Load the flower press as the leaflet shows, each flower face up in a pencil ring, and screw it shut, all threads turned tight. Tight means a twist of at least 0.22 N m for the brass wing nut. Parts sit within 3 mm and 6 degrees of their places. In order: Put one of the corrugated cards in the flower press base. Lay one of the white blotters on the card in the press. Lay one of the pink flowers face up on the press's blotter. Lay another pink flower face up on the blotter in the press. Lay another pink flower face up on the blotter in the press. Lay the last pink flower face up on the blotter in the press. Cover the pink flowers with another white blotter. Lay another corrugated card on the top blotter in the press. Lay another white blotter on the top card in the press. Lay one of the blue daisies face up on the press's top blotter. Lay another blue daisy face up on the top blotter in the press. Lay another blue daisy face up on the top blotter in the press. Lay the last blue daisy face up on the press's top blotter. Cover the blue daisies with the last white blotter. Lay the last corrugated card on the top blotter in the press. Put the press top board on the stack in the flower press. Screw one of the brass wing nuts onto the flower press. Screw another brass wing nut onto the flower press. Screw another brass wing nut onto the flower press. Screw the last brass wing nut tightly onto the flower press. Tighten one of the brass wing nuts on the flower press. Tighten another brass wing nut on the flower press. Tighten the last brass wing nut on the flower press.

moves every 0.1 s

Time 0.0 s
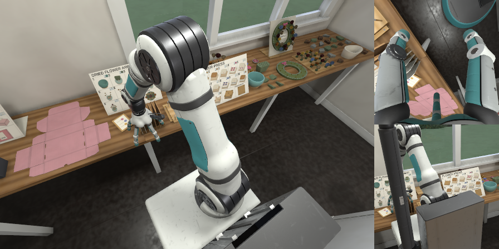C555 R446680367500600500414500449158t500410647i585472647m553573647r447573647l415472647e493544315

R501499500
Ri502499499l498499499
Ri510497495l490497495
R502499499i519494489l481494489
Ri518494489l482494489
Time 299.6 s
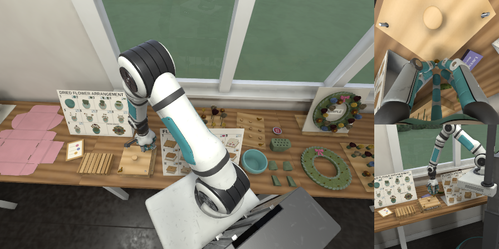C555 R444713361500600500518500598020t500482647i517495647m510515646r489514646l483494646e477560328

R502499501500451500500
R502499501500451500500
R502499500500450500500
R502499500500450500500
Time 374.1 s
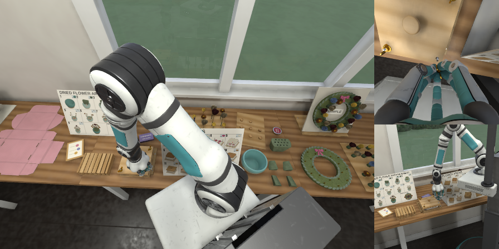C555 R442709326500600500572500431008t500492647i514496646m509513646r495510648l492499647e474551308

hold
R502499500
hold
hold
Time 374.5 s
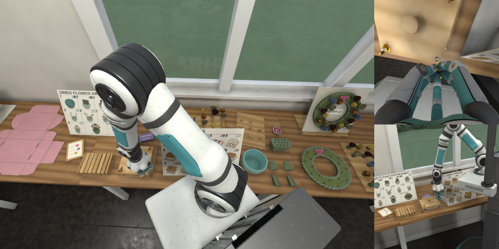C555 R442709326500600500572500431008t500491647i514496646m509513646r495510648l493499647e474551308

R499508502500500501500
R497516504
R498516503
R500512501
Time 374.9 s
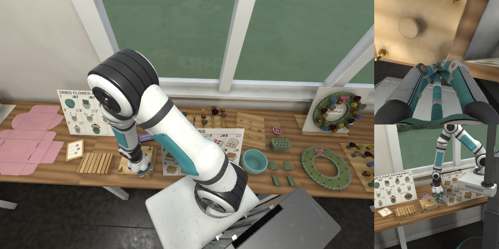C555 R441715327500600500572500431008t500491647i514496646m509513646r495510648l493499647e470555311

R502509499
R502506499
R501503500
hold
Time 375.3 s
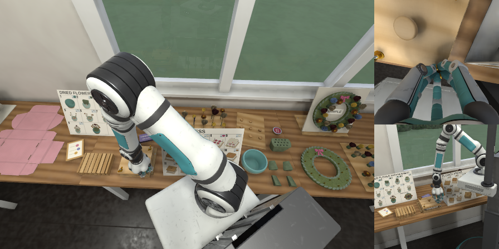C555 R441718327500600500572500431008t500491647i514496646m509513646r495510648l493499647e468558312

hold
hold
hold
R502502499t500514492i485507491m490485490r511483487l518504488
R501505500500503500500t500514491i484507490m490484489r511482486l519504487
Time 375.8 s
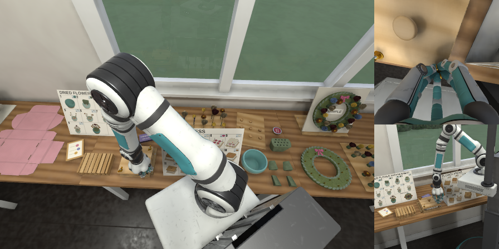C555 R441719327500600500572501430007t500491647i514496646m509513646r495510648l493499647e467558312

R501504501499519500500
R502501501499536500500
R502501502500544500500
R502501502500546500500i484508490
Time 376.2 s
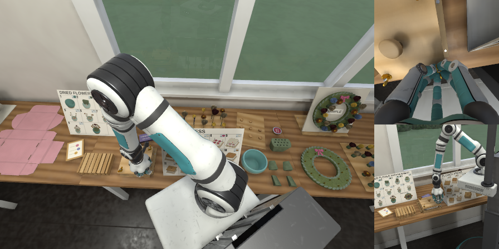C555 R441719327500600500528500404007t500491647i514495646m510513646r495510647l493499647e467559313

R503501502500546500500
R503501501500546500500m489485489
R504501501500546500500
R504501501500546500500
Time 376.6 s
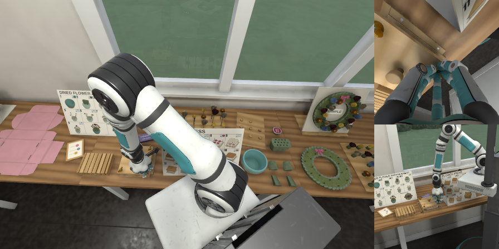C555 R441719328500600500461500408007t500491647i514496646m509513646r495510647l493499647e467559314

R504501501500546500500
R504501500500546500500
R505501500500546500500
R505501500500546500500
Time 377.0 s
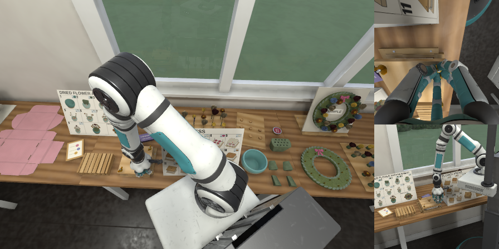C555 R442719329499600500412500453007t500492647i514496646m509513646r495509647l494499646e468559314

R505501499500546500500
R504501498500546500500
R504501498499546500500
R504501498499546500500
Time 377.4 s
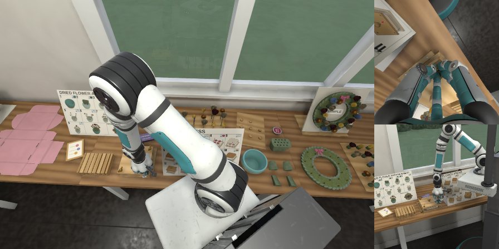C555 R443719328499600500402499520007t500492647i514496646m509513646r495509647l494499646e468559314

R504501497500547500500l518505488
R504501497500547500500
R503501497500546500500
R503501497499546500500i485508490
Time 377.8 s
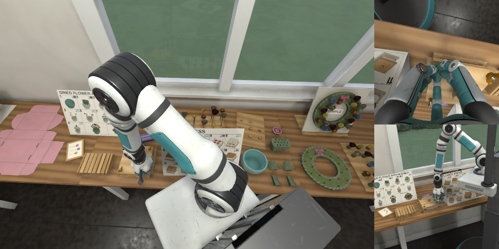C555 R443719327499600501437499578007t500492646i514496646m509513646r495509647l494499646e468559313

R502501497499546500500t500514492
R502501497499546500500
R501501497500546500500
R501501497500546500500
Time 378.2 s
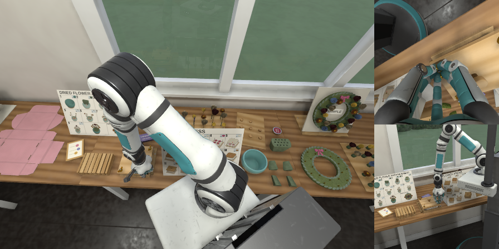C555 R443719327499600500492500600007t500492647i514496646m510513646r496510647l493499646e468559313

R500501497499546500500l518504487
R500501498499546500500
R500501498500546500500
R500501498500546500500
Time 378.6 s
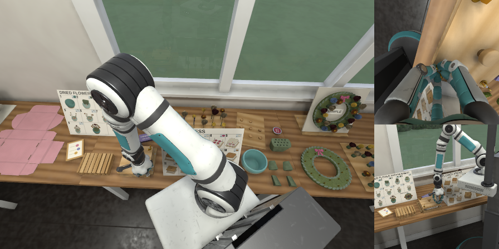C555 R442719326500600500563500577007t500492647i514496646m510513646r496510647l493500646e467559313

R500501499500546500500
R500501499499546500500
R500501500499546501500
R500501500500546500500
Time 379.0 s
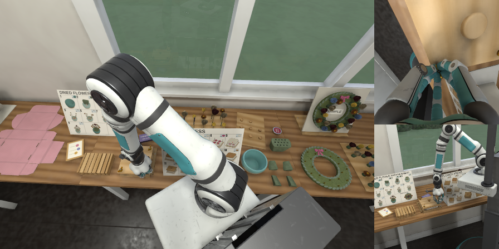C555 R442720326499600500598501520007t500492647i514495646m510513646r496510647l493499646e467559313

R500501500500546500500m488485489
R500501501500543500500
R501501500500527500500
R501501500500510500500
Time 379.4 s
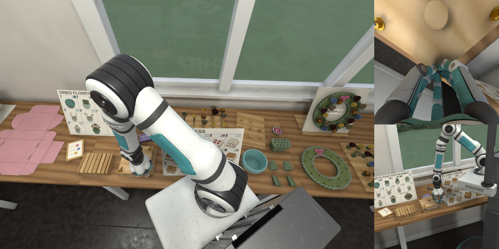C555 R441720326500600500596500472007t500492647i514495646m510513646r496510647l493499646e467559313

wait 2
Rt500507496i492505496m494492495r505491494l510502494
R502500500t500499500i499500500m500499500r500499500l501500500
Ri501500500m500501500r500501500l499500500
Rm500501500
Rt500499499i501500499m500501499r500501499l499500499
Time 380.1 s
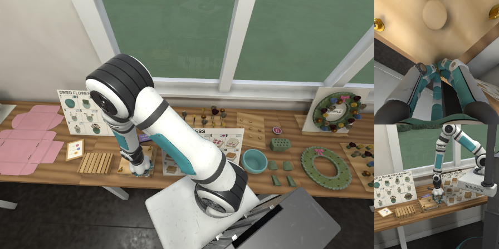C555 R441719326500600500596500471011t500490647i516495647m511514647r494511648l491499647e467559313

R502498500500499500500t500498499l499500499
R502488500500492500500t500494500i505499500m502504500r497503500l496499500
R501478500500482500500t500491500i507498500m504507500r496504500l493497500
R502482500500467500500t500491499i505498500m503505500r496503499
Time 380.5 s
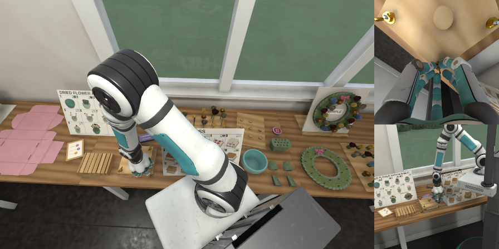C555 R441714326500600500599500490022t500483647i521493646m513518646r491514647l487497646e470555311

R502493500500454500500t500496499i501499500m501502500l495497500
R501499501500449500500t500501500i499500500r499500500
R501499501500448500500i497501500m499498501
R502499500500447500500
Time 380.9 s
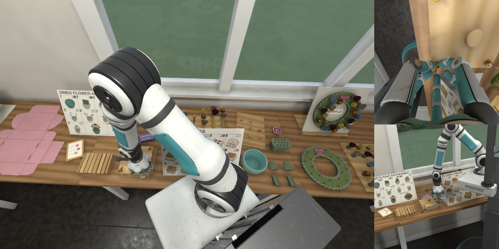C555 R441713326500600500579500562024t500482646i520493647m514519647r489515647l483495646e471554310

R502499500500447501500i497501500m498497500
R502499500500447501500
R502499501500447500500i498501500m498497500
R501499500501447500500m498498500
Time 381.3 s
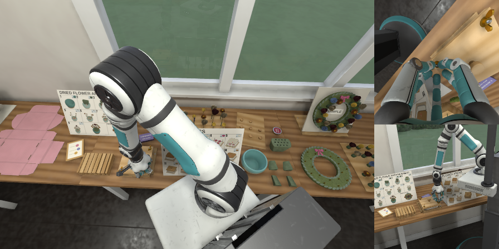C555 R442713327500600500511500599021t500482647i518494647m512516647r490515647l483495647e471554311

R501499500501447500500
R502499500500448500500
R502499501500448500500
R502499501500447500500
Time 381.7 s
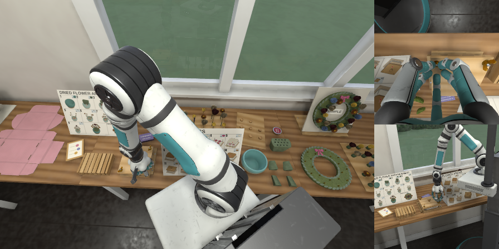C555 R442713327499600500437500578020t500482647i517494647m511515647r490515647l483495647e472554311

R502499500500447500500
R501499500500447500500
R501499500501447500500
R502499501501447500500
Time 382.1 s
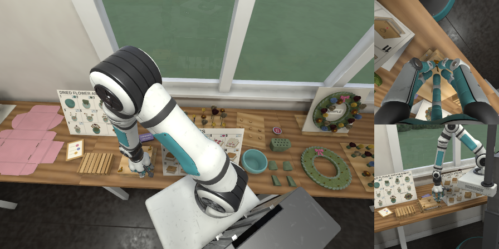C555 R442713327500600500400500509020t500482647i517494647m511515646r490515647l483495647e472554311

R502499500500447500500
R502499500500448500500
R502499501500448500500
R502499501500447500500
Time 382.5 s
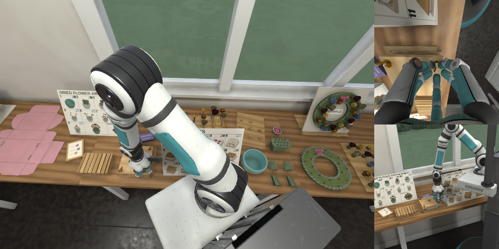C555 R442713328500600500423500436020t500482647i517494647m511515646r490515647l483495647e472554311

R502499500501447500500
R502499500501447500500
R502499500500447500500
R502499500500447500500
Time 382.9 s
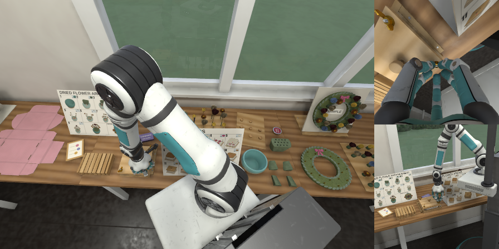C555 R443713328500600500492500400020t500482647i517494647m511515646r490515647l483495647e472554311

R502499500500447500500
R501499500500448500500
R501502501500458501500
R501505500500472501500
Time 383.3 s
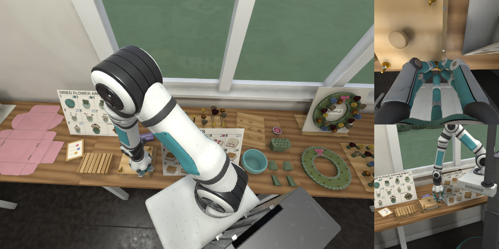C555 R443714328500600500557500418020t500482647i517494647m511515646r490515647l483495647e472554312

R502504500500485500500
hold
hold
R501507499500499500500
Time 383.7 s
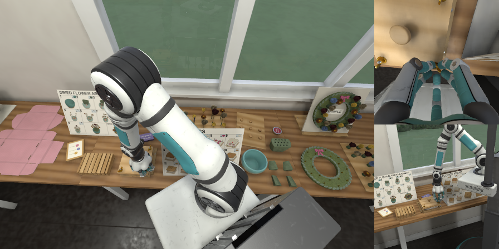C555 R443715328500600500563500423020t500482647i517494647m511515646r490515647l483495647e471555312

R501513499500501500500
R502510499500519500500
R502503499500540501500
R502499498500550501500
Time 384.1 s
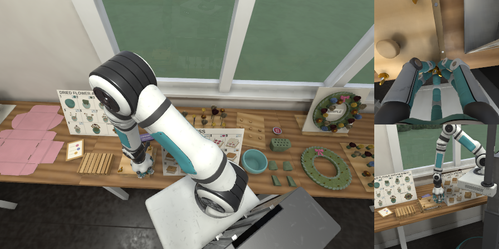C555 R443719328499600500530500405020t500482647i517494647m512514647r490515647l482495647e468558313

R502499498500552500500
R502499498500552500500m498501500
R501499498500553500500m497501500l501499500
R501499498500553500500
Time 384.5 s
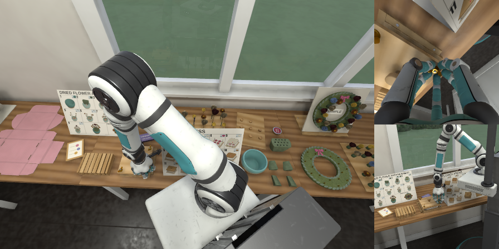C555 R443719327500600500454500411020t500482647i517494647m512514647r490515647l482495647e468558313

R501500499500552500500l502499500
R500500499500552500500m497500500
R500499499499552500500l502498499
R500499499499552500500m497500499l502498499
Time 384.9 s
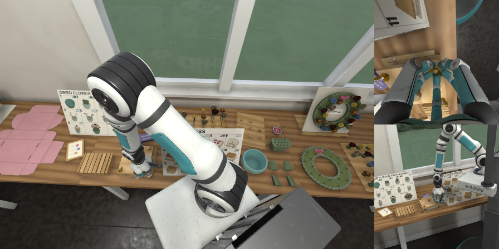C555 R443719326500600500408500460020t500482647i517494647m512515647r490515647l482495647e468558313

R500500499500553500500l502498499
R500500499500553500500m496500499
R500499499500552500500m496499499
R500499500500552500500
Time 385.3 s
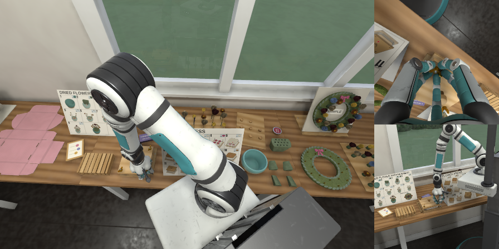C555 R442719326500600500411500546020t500482647i517494647m511515647r490515647l483494646e468558312

R500499500500552501500m497499498
R500499501500552501500m497499498
R501499501500552500500l501499500
R501499501499552500500m497499499
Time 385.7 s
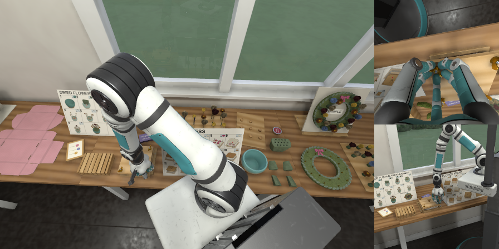C555 R441719326500600500469500595020t500482647i517494647m511515647r490515647l484493646e468558312

R501499501499552500500l500501500
R501499501500553500500
R501499501500553500500l499501500
R501499502500552500500m496498498
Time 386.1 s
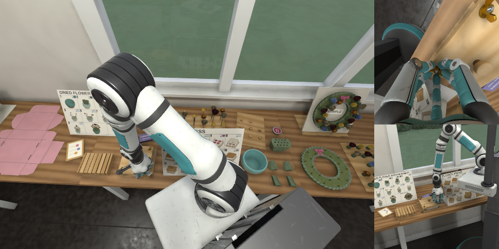C555 R441719327500600500546500589020t500482647i517494647m511515647r490515647l483494646e468558313

R502500502500552500500
R503500501500552501500
R503499501500552501500m496499499
R503499500500552500500
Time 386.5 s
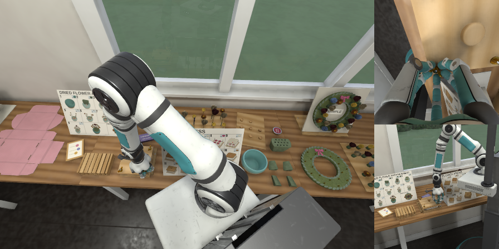C555 R441719328499600500595501531019t500482647i517494647m511514646r490515647l483495646e468559313

R503499500500552500500m496500499
R503499500500552500500m496500499
R503499500500539500500
R502499499500518500500
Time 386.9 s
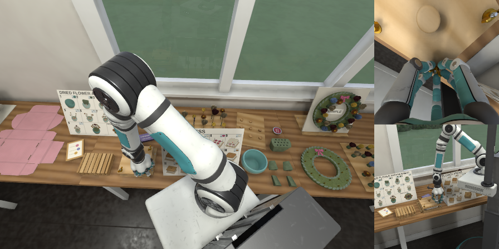C555 R442719328500600500595500469019t500482647i517494647m510513646r490515647l483495646e468559313

Rm496501500
hold
hold
Rm497501499
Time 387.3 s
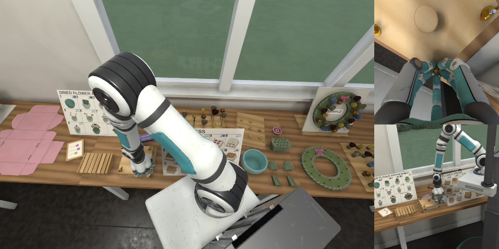C555 R442719328500600500595500468019t500482647i517494647m510514647r490515647l483495646e468558313

hold
R501495500500497500500m498501499
R501485500500490500500
R502480499500478500500
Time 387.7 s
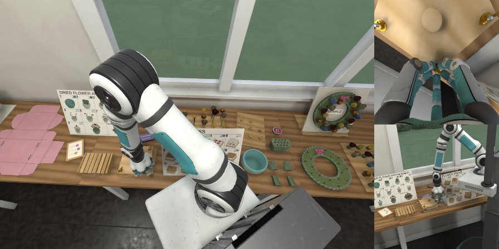C555 R442715328500600500598500479019t500482647i517494647m508515646r490515647l483495646e470556312

R502487499500463500500m501500500
R501496499500452500500
R500500500500448500500m502500501
R501500499500447500500m502500501
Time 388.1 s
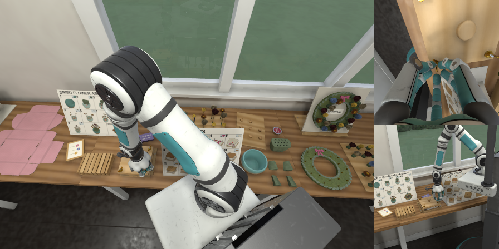C555 R442713328500600500588500548020t500482647i517494647m510515646r490515647l483495646e472554311

R501499499500447500500
R501498499500447500500
R501499499500447500500
R501499499500447500500
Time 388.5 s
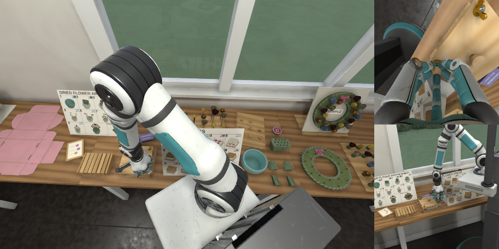C555 R442713327500600500527500596020t500482647i517494647m511515647r490515647l483495646e472554311

R502499499500448500500
R502499500500448500500
R501499500500447500500
R501499499500447500500
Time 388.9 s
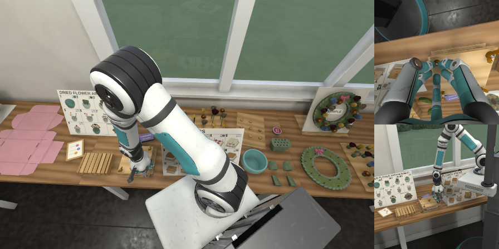C555 R442713327500600500460500592020t500482647i517494647m511515647r490515647l483495646e472554311

R501499498500447500500
R501499499500447500500
R501499499500447500500
R502499499500447500500
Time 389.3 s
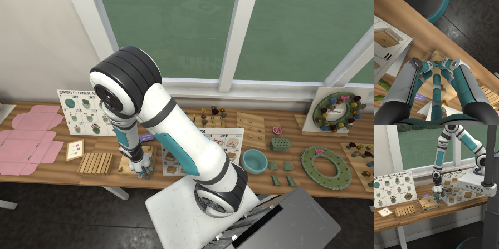C555 R442713327500600500403500526020t500482647i517494647m511515647r490515647l483495646e472554311

R502499499500448500500
R501499499500448500500
R501499499500447500500
R501499499500447500500
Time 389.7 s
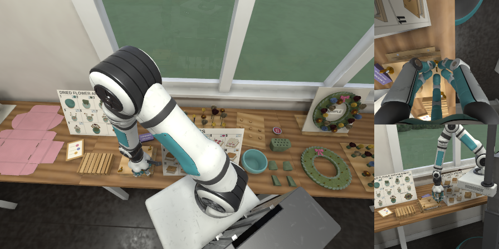C555 R442713327500600500414500450020t500482647i517494647m511515647r490515647l483495646e472554310

R501499499500447500500
R501499499500447500500
R502499499500447500500
R502499499500447501500
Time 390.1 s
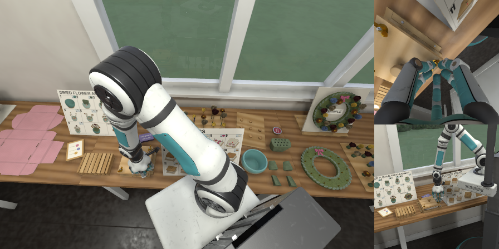C555 R442713326500600500476500403020t500482647i517494647m511515647r490515647l483495646e472554310

R501499499500447501500
R501499499500448500500
R501500499500450500500
R502503499500460500500
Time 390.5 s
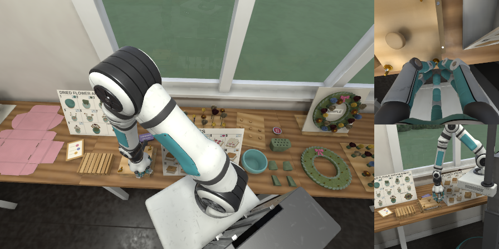C555 R442713326500600500548500412020t500482647i517494647m511515647r490515647l483495646e471554310

R502506500500473500500
R501510500500484501500
R501513500
R501509500500517500500
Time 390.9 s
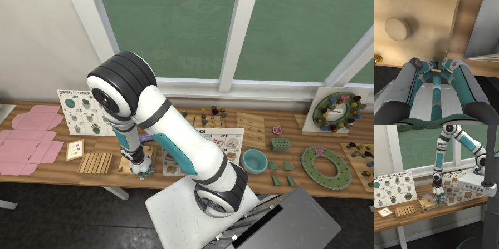C555 R442718326500600500565500424020t500482647i517494647m511515647r490515647l483495646e468557312

R500503500500540500500
R500499500500551500500
R500499500500552500500
R500499501500552500500l501498500
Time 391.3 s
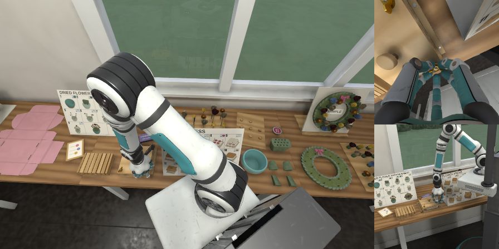C555 R442718326500600500503500400020t500482647i517494647m511515647r490515647l482496647e468558312

R500499501500553500500
R500499501500553500500l502497500
R501500501500552500500
R501500502500552500500i500501500l502496500
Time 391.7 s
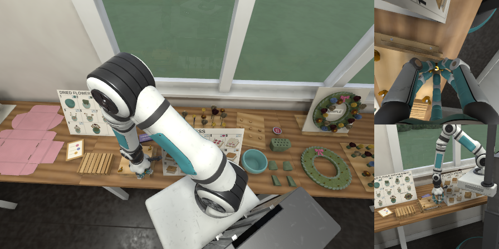C555 R441719327500600500425500434020t500482647i517494647m511515647r490515647l482496647e468558312

R502499502500552500500
R502499501500552500500l502496500
R503499501500553500500
R503500501500553500500
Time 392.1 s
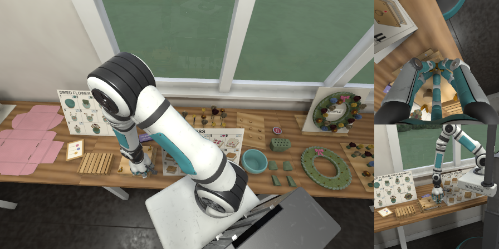C555 R441718328500600500400500507020t500482647i517495647m511515647r490515647l483495647e468558313

R503500501500552500500
R503499501500552500500
R503499500499553500500l501496500
R503499499500553501500
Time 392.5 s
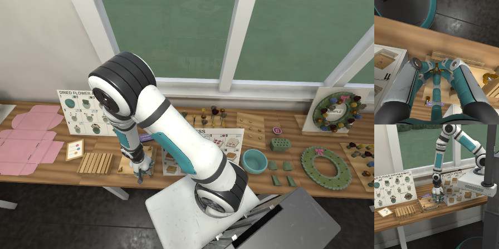C555 R442719328500600500427500569020t500482647i517495647m511515647r490515647l484495646e468558313

R503499499500552500500
R503499499500552500500
R503500499500553500500
R503499498500552500500l500497500
